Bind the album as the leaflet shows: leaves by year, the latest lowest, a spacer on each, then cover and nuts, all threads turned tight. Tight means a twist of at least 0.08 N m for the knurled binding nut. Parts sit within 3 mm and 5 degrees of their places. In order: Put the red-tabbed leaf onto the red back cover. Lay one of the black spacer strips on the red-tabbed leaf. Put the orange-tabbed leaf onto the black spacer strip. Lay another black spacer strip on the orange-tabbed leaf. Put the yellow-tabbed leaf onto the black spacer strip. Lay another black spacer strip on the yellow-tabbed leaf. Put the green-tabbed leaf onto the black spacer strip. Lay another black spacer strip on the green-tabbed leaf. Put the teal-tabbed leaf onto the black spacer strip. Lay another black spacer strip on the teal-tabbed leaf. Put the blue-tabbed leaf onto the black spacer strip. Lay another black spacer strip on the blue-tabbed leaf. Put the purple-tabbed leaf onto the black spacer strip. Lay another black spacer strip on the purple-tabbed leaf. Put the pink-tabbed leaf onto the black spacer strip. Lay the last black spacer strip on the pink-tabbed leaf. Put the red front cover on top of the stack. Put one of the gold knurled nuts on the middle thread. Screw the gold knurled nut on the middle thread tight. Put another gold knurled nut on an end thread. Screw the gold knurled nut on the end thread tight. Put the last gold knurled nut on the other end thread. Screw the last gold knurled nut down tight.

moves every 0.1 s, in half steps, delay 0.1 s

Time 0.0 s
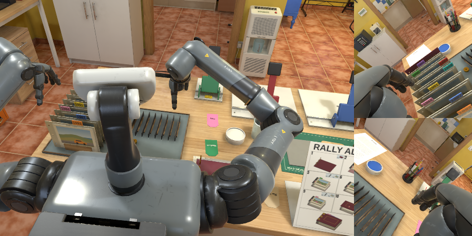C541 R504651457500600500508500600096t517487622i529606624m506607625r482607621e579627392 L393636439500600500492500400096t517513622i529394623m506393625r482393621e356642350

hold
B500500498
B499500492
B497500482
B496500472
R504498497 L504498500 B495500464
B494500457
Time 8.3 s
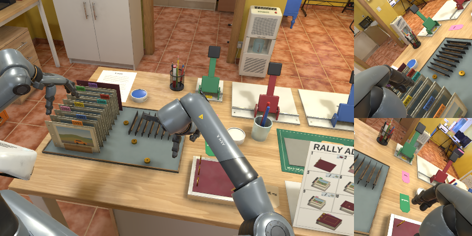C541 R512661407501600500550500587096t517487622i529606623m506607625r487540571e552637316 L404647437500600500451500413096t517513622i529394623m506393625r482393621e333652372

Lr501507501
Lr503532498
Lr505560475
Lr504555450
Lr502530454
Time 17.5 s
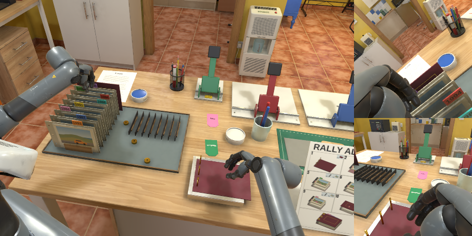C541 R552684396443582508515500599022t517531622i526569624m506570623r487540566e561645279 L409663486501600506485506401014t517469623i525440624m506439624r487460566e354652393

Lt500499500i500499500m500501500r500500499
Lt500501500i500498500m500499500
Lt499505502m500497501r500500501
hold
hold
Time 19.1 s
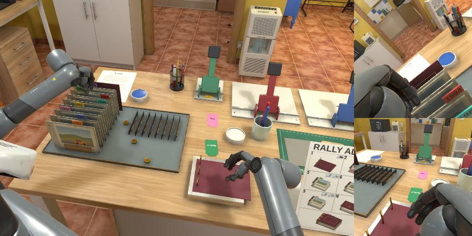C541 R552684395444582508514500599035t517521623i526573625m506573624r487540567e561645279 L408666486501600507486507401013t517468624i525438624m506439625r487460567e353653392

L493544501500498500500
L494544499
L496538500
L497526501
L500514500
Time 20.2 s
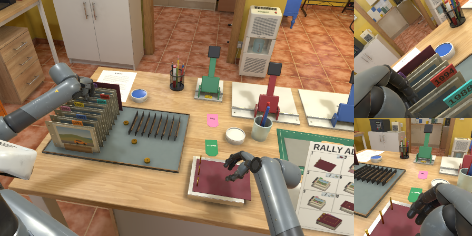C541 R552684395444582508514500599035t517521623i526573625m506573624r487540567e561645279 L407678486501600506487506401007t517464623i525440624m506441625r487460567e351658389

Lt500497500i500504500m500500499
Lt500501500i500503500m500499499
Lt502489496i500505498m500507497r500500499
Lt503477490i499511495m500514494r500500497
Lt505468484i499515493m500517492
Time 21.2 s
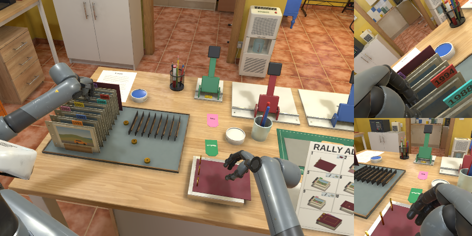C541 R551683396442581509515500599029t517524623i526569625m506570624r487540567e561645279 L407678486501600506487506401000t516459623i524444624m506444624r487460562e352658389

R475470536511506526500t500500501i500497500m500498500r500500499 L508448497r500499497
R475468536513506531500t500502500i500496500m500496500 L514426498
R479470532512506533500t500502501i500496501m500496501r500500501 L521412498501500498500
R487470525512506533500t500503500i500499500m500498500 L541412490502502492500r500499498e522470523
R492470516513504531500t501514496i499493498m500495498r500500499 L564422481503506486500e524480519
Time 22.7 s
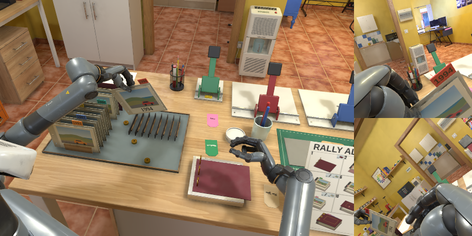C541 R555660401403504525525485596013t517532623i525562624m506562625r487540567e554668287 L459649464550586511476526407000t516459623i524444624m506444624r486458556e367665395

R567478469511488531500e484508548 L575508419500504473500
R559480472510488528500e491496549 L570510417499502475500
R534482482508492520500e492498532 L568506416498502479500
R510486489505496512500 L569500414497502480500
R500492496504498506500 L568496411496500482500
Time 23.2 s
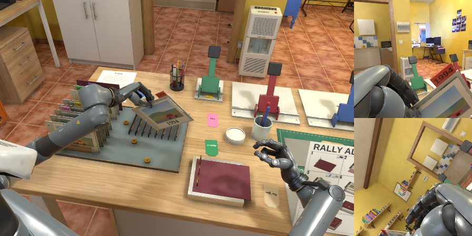C541 R570654394404477516520481596013t517532623i525562624m506562625r487540567e550670298 L480651442568573510480531407000t516459623i524444624m506444624r486458556e374678390

L568490411497500485500
L567484413495500488500e560514497
L567480413494498490500e568504503
L564476414495496493500e579498504
L566474415494496495500e588490505
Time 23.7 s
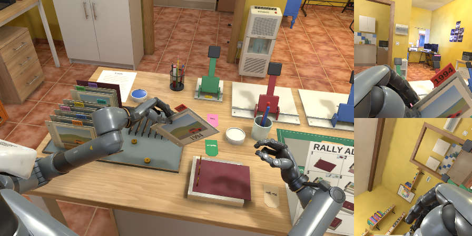C541 R570653393405474515520480596013t517532623i525562624m506562625r487540567e549671299 L499648419577564507485529405000t516459623i524444624m506444624r486458556e391684388

L570478421495498497500e588484500
L571484433495498497500e583482496
L557494455
L539500477
L517502493
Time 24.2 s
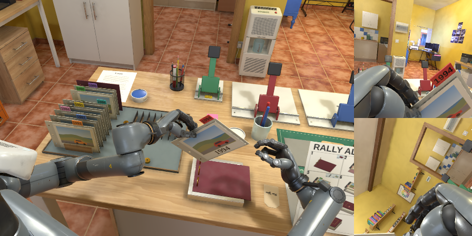C541 R570653393405474515520480596013t517532623i525562624m506562625r487540567e549671298 L517644400578562507489524404000t516459623i524444624m506444624r486458556e412681387

L503500499
hold
hold
R490496497497500501500 L500500500
R479492496496502500500
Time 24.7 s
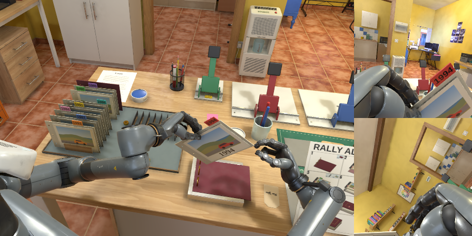C541 R570653393405474515520480596013t517532623i525562624m506562625r487540567e549671298 L519644400579562506489524404000t516459623i524444624m506444624r486458556e414681387

R467490494496502500500e490528468 Lt505471486i499515493m500516491r500499500
R460486495495502502500e483534471
R465488498e487528477
R475492501
R486498502
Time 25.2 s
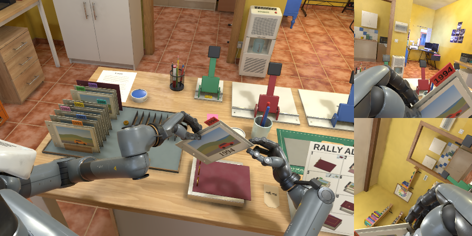C541 R563650392405474517522484596013t517532623i525562624m506562625r487540567e547678291 L519644400579562506489524404000t517459623i524444624m506444624r486457556e414680387

hold
hold
Rt500503500i500498500m500497500
R500498500t500505500i500496500m500495500
Rm500495500
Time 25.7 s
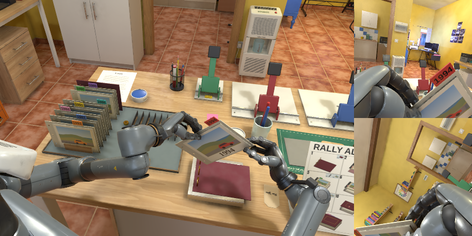C541 R560650393405474517522484596011t517533624i525561624m506560625r487540567e547679290 L519644400579562506489524404000t517459623i524443624m506444624r486457556e414681387

Rt500504500i500496500m500494500
Rt500504500i500496500m500494500
Rt500499500i500496500m500499499
Ri500496500m500500499
Rt500507498i500498499m500495498
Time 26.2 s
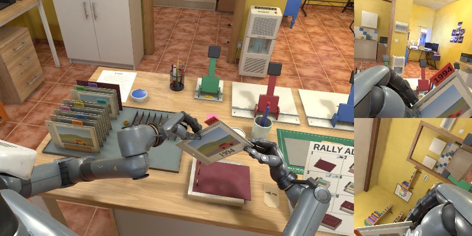C541 R561650393405474517522484596003t517535624i524555625m506555625r487540567e547679290 L519644400579562506489524404000t517459623i524443624m506444624r486457556e414681387

Rt502521493i499493497m500489496r500500498
Rt504531486i499488494m500485492r500500497
Rt505533484i499485493m500483490r500500497 Lt503478490i499512495m500512493
Rr500500497 Lt501492497i500504498m500504498
Rr500500497 Lt500501500i500499500m500499500
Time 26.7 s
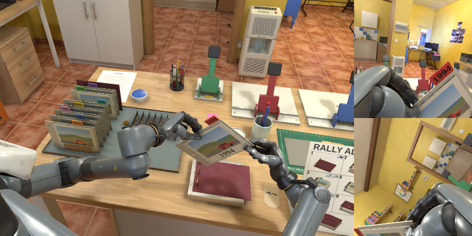C541 R561649393405474517522484596000t517539623i524554624m506553625r487540564e547679290 L519644400579562506489524404000t517459623i524443624m506445624r486457556e414681387

Rr500500497 Lt500501500m500499500
Rr500500497 Lt500502500i500499500m500498500
Lt500502500i500498500m500498500
Rr500501497 Lt500503500i500496500m500496500
Lt500503500i500497500m500497500
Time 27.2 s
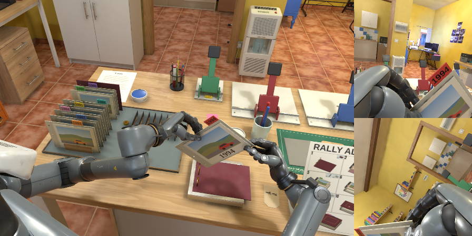C541 R561650393405474517522484596000t517539623i524554624m506553624r487540559e547679290 L519644400579561506489524404006t517463623i525440624m506441624r486457556e414681387

Lt500502500i500500499
Rr500501499 Li500502500
L498498499t500502500i500501500r500501504
L488490501501502503500r500501505
L477482502503504504500t500502500i500499500r500501505
L473482504507514508500r500501505
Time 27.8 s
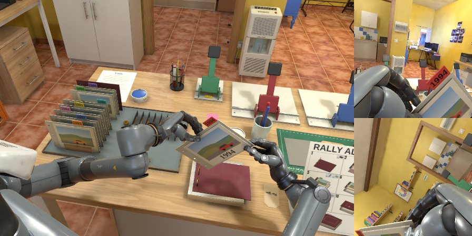C541 R561650393405474517522484596000t517539623i524555624m506553624r487542557e547679290 L518643400578562506488524404011t517466623i525439624m506439624r487458560e414680387

R500500500 L475484510511522514500r500501505
R505506496495502502500 L485490512514528516500r500501504
R512514490489504503500 L496498512516530517500
R516522481481506506500 L503504513515530519500
R518526473473508509500 L507506513515528519500e479472523
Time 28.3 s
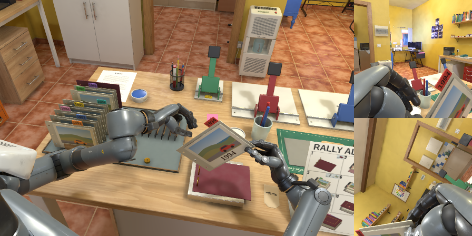C541 R562651392406474520523488597000t517539623i524555624m506553624r487542557e547679288 L513640402571571498465532412012t517467623i525438624m506439624r487459566e407677392

R518530469469508509500 L507508513516528517500
R516528468468508510500 L507508513516530517500
R516528470468510510500 L507508513516530517500
R516528470466510509500 L509510514516530517500
R515526472466510509500 L508508511517530515500
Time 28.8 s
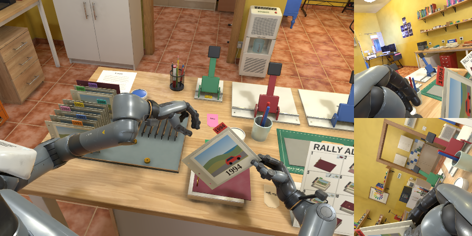C541 R567659384410473535531518593000t517539623i524555624m506553624r487542557e549677272 L515642405556582492438535430012t517467623i525438624m506439624r487459566e403669397

R512522472466512509500 L505508512517528515500
R508518475468512510500 L505508512517528515500
R507514477469512509500e511450447 L505508512518530514500
R506512479469514509500 L505508512518530514500
R504510479467514508500 L503508511518530514500
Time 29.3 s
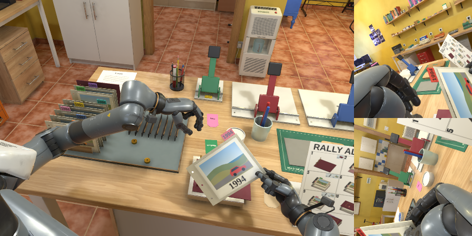C541 R570665378417479552538548579000t517539623i524554624m506553624r487542557e551667257 L516645408541591492417534457012t517467623i525438624m506439624r487459566e403661401

R501506480469514509500 L503508513520530515500
R499502484469516509500 L503508513520528513500
R497500487470518507500 L503510511519528512500
R497496489470518507500 L505512512519530512500
R496496491470518507500 L507514513520530513500
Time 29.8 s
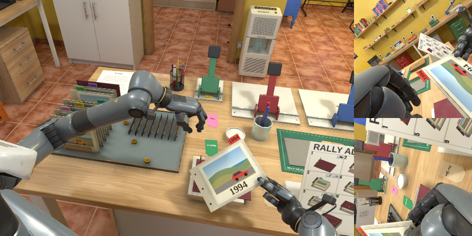C541 R571667374428491569543571555000t517539623i524554624m506553624r487542557e553648246 L517648411529596499405529487012t517467623i525438624m506439624r487459566e405654403

R495496493470520507500 L509516514520530513500
R495498497470520510500 L511520514520530513500
R494500504473520513500 L511522517520528513500
R495504509477522515500 L513524518520528513500
R501508516482526518500 L515528519519528512500
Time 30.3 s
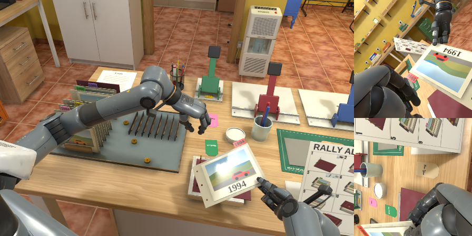C541 R571667373442506581544586525000t517539623i524554624m506553624r487542557e552623246 L520652415519598511403517519012t517467623i525438624m506439624r487459566e410648404

R504514527490528520500 L517528520519528512500
R503520538495528522500 L519530521520530513500
R502530544502526523500 L519532519520528513500
R502536544504524522500 L518532518519526512500
R501538534502518517500 L512524515514520507500
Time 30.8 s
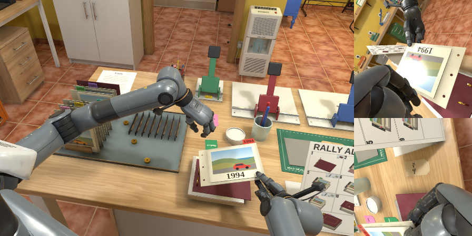C541 R572671381462504592530595508000t517539623i524554624m506553624r487542557e555628250 L524661421513596525411500546012t517467623i525438624m506439624r487459566e419644402

R499536520502512510500 L506514510509512505500
R498526508502508505500 L503504504505506503500
R499516502 L500500500
hold
hold
